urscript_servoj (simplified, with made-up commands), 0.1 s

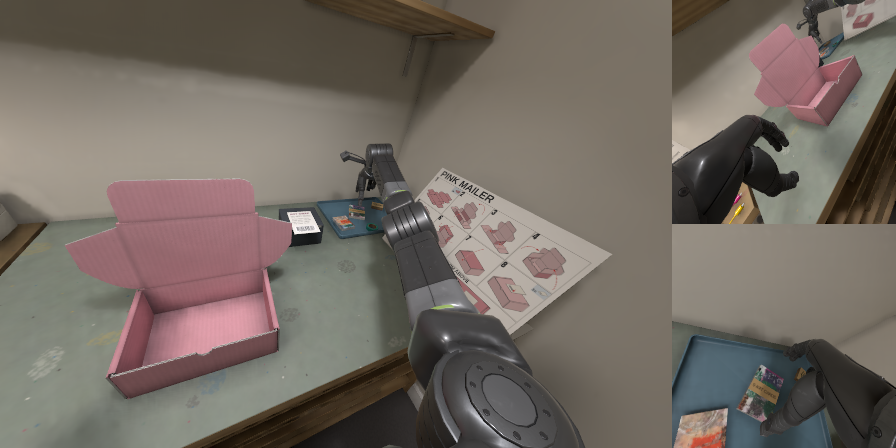R joints 92 57 -31 26 33 -69 14, 546 -772 82, 0 0 -100, 59 -81 1, 96, tips 15 -12 123, 24 105 124, 6 106 126, -10 41 66, -22 39 60. L joints 54 56 -23 131 84 -68 1, 433 141 118, 18 -27 -95, -51 80 -32, 40, tips 15 -20 125, 21 -75 125, 5 -75 125, -9 -38 58, -21 -38 54. Torso joints 160. Base. Head -50 26. Camera 154 -72 457, 47 -69 -55, -76 -64 15
right: servoj([1.6000, 0.9987, -0.5470, 0.4617, 0.5683, -1.1969, 0.2393])
right: rq_move(0)
right: set_thumb([0.015, -0.012, 0.123])
right: set_index([0.024, 0.105, 0.124])
right: set_middle([0.006, 0.106, 0.126])
right: set_ring([-0.010, 0.041, 0.066])
right: set_little([-0.022, 0.039, 0.060])
left: servoj([0.9400, 0.9763, -0.3979, 2.2856, 1.4709, -1.1925, 0.0195])
left: rq_move(149)
left: set_thumb([0.015, -0.020, 0.125])
left: set_index([0.021, -0.075, 0.125])
left: set_middle([0.005, -0.075, 0.125])
left: set_ring([-0.009, -0.038, 0.058])
left: set_little([-0.021, -0.038, 0.054])
set_torso([0.160])
set_base([0.000, 0.000, 0.0000])
set_head([-0.8805, 0.4587])

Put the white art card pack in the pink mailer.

right: servoj([1.5160, 1.0143, -0.5228, 0.4925, 0.5973, -1.1731, 0.2607])
right: set_ring([-0.010, 0.040, 0.065])
right: set_little([-0.021, 0.039, 0.059])
left: servoj([0.9414, 0.9751, -0.3990, 2.2856, 1.4698, -1.1934, 0.0207])
left: set_thumb([0.015, -0.019, 0.125])
left: set_little([-0.020, -0.038, 0.054])
set_base([0.000, 0.000, 0.0002])
